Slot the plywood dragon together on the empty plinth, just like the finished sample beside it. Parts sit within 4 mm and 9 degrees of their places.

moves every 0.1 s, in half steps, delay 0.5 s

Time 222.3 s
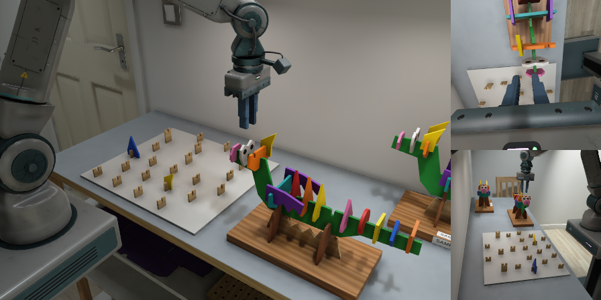C529 R510599456500600501440500420024e429505442

R422570546
R422570546
R422570546501500502500
R422568546
R424568546503500503500
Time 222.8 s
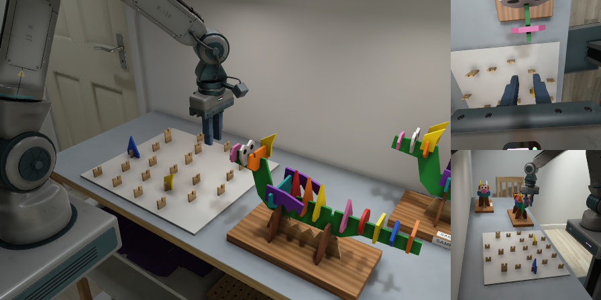C529 R489616468498600501440500420024e424504445

R429564543
R448554531
R468542518
R488524507
hold
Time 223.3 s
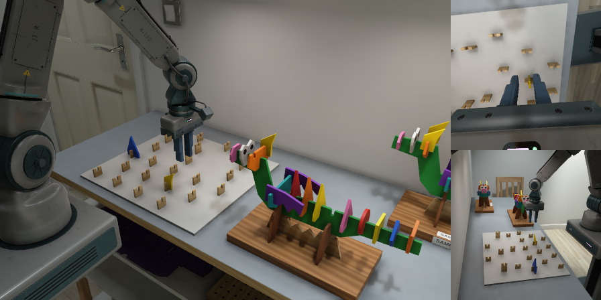C529 R469634480497600501440499420024e422507454

hold
hold
hold
R498510501
R499520503
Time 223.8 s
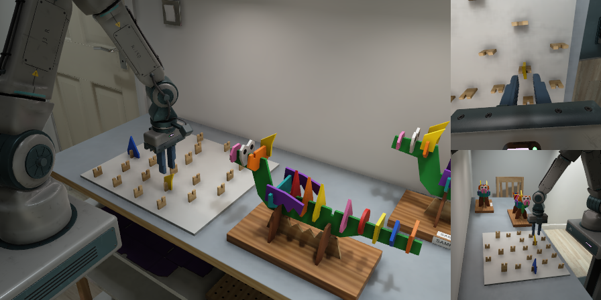C529 R460645485496600502440500420024e423511460

R499530503
R499534503
R500530500
R500522500
R500512500
hold
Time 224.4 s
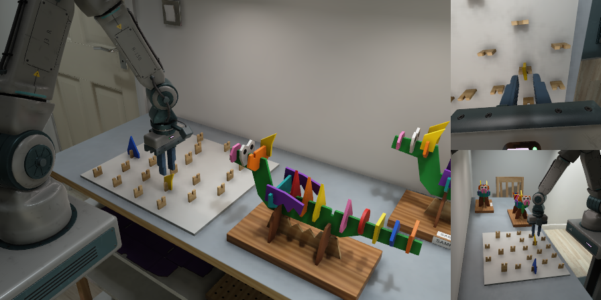C529 R460648486496600502440500420024e425513462

R500500500
hold
R500500500500500500476
R500500500
hold
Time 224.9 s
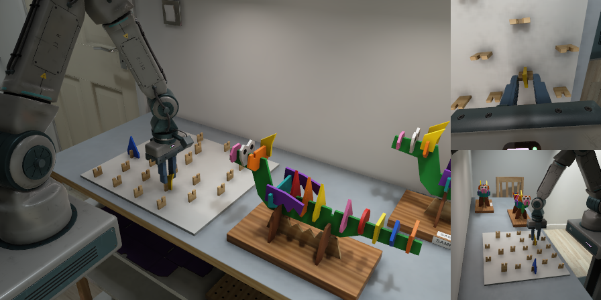C529 R459653486496600502440500420024e428516465

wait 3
R500484500
R500468500
R500454500
R500452500
R500450500
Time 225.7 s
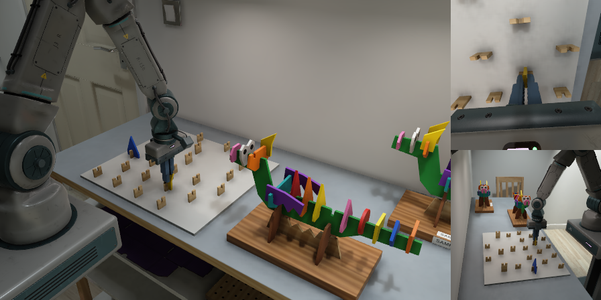C529 R459653486496600502440500420005e428515465

R501450497
R508448492
R519446483
R539442468
R556436452499500498500
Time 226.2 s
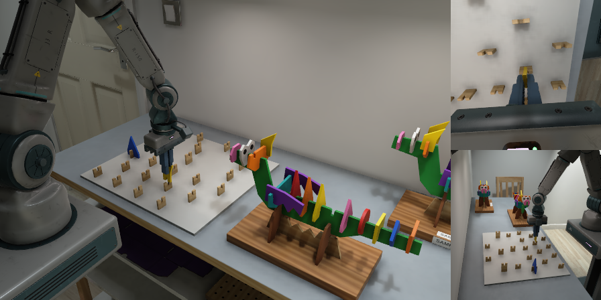C529 R459644486496600503440500420005e421510459

R567434443
R569432442497500499500
R569434442497500499500
R567432443
R566432441499500498500
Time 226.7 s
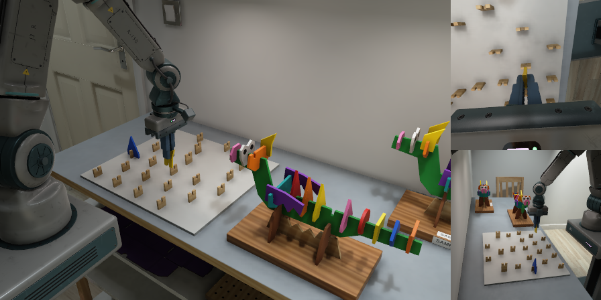C529 R465630481497600503440500420005e418504448

R567432443
R569434442
R571434442497500499500
R570438440
R571442442499500498500
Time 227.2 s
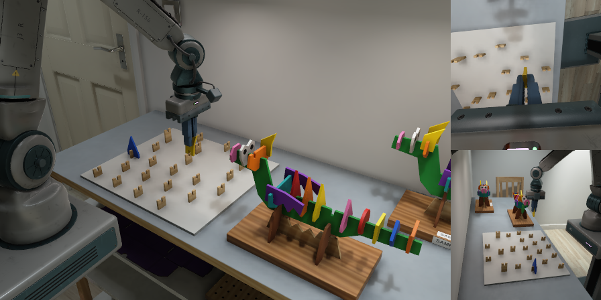C529 R482613467497600502440500420005e419501437

R574450438499500498500
R575462437
R565486444e544518521
R552512458499500498500
R531530476
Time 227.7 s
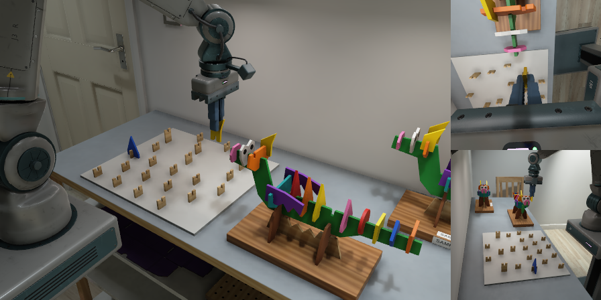C529 R500596452498600501440500420005e423501434

R516536487
R507526495
hold
hold
hold
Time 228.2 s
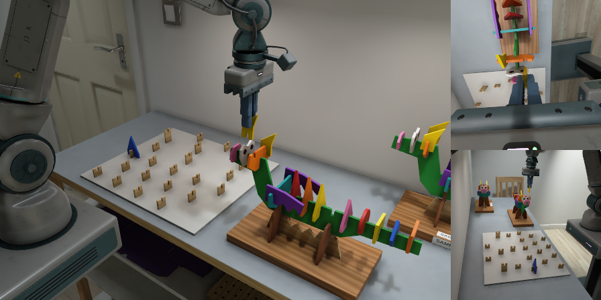C529 R516592439499600501440500420005e434505438

R498506501498500501500
R498514501499502503500
R498516501499502503500
R499516498
R497512497503500497500
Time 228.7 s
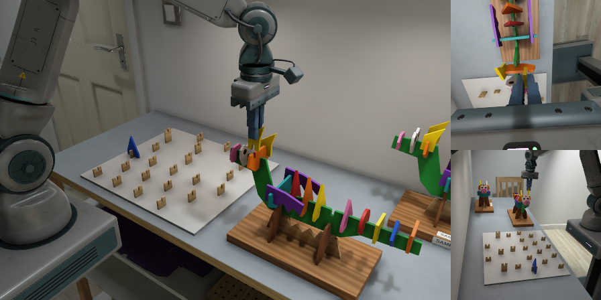C529 R517596438500600501440500420005e435506439

R494508496508498492500
R493504494511498489500
R493506494511500489500
R497510497
R498512501
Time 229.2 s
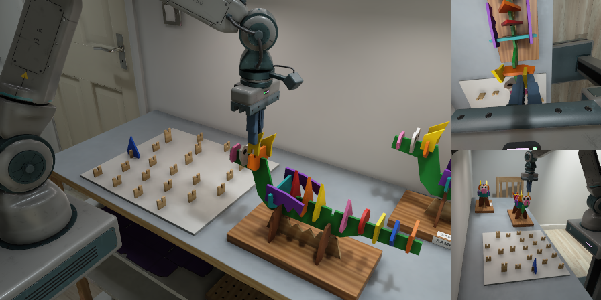C529 R517599438499600500439500421005e436506440

R501510502
hold
hold
hold
R502504499499498503500
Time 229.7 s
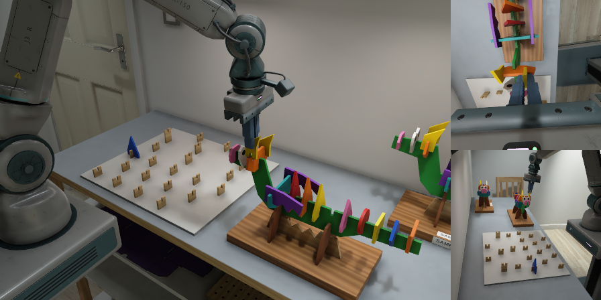C529 R516601437506600507440509421005e433504436

R502506499500498504500
R503508501
R501508502
R502508499
R502510499500498500500
hold
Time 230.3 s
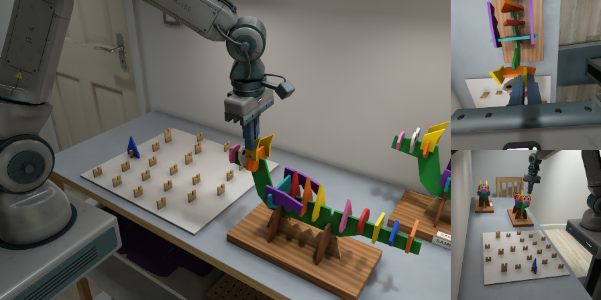C529 R516602437504600506440508420005e434505437

hold
hold
R502504499
R502506499501500497500
R502510499
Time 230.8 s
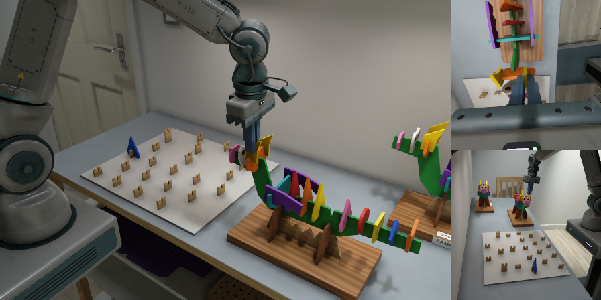C529 R516603437503600506441507420005e436505437

R500510500
R503512501
R503510501
hold
R500506500
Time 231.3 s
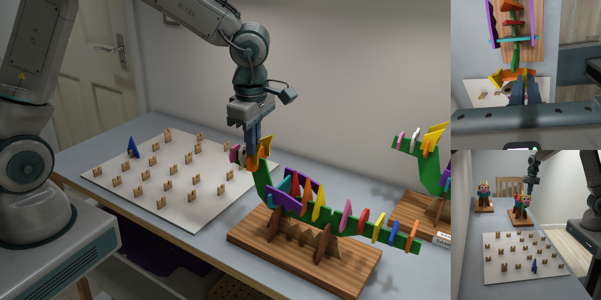C529 R516604436504600507441508420005e436505437

hold
R502506499
hold
R503504501
R503502501494500502500
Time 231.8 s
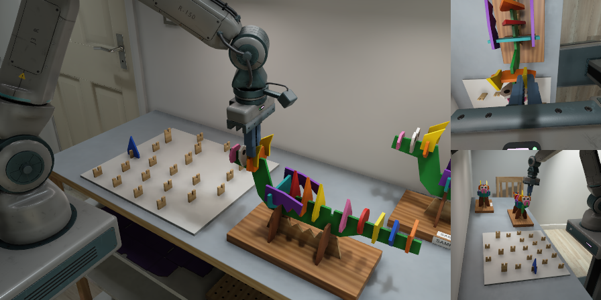C529 R516606437504600507441508420005e436506437

R506498504492500506500
R507496506488502507500
R507494506490502507500
R503496503493502503500
R500498500498500501510
R500500500500500500500
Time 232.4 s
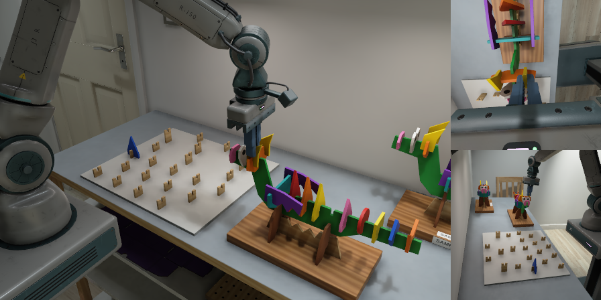C529 R517605437503600505441505419005e437506439

R500500500
hold
R500494500
R500478500
R500462500
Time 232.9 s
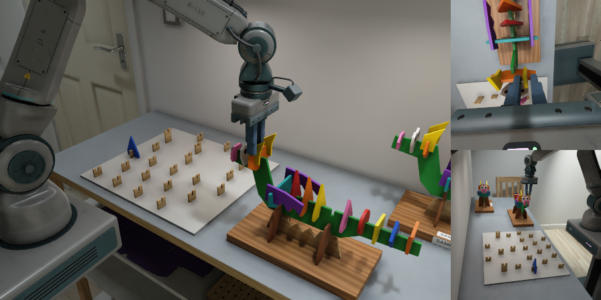C529 R517605438500600500440500420015e438508441

R498450501
R489450509
R473462529
R452482551
R434500569
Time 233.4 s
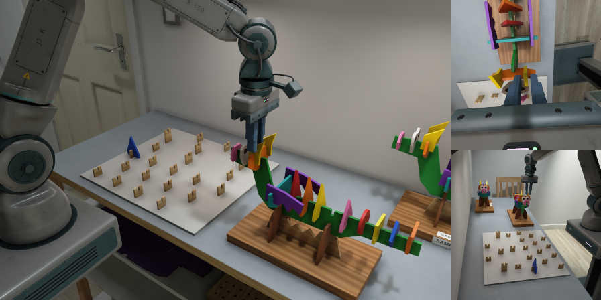C529 R518601438500600500440499420015e437507440

R423514579500500500509
R420524582
R420530582
R422534583
R423536580
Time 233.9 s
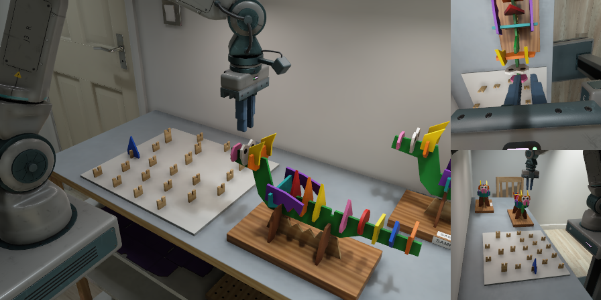C529 R509593447500600500440500420015e427503437

R423538580
R423540580
R423542580
R423542579
R424542578
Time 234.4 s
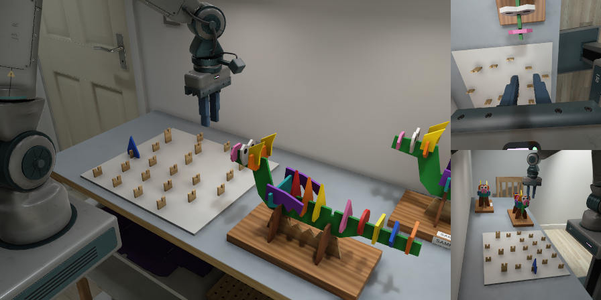C529 R488601468500600499440499420024e418500437

R424542578
R425542580e477516549
R423544580
R423544580
R424542578
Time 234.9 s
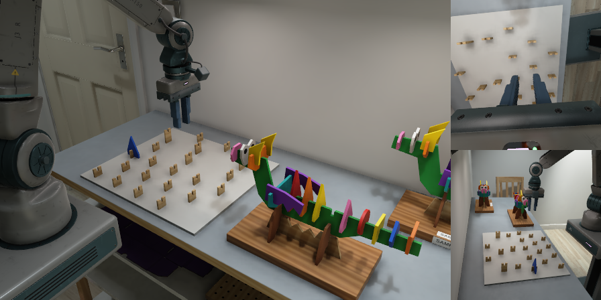C529 R469612488500600499440499420024e413501443

R424542578
R424542578
R423542580
R424542578
R426542577
